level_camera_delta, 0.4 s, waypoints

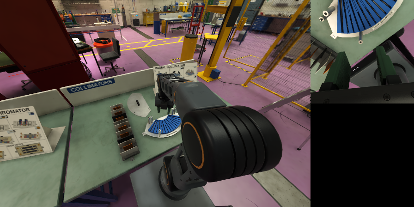R 49 445 394, 1 100 1, 99 -1 -15, 44. Base. Camera 675, 0 71 71, 100 0 0

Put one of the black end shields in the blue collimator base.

R367547453500557501475 B500500500
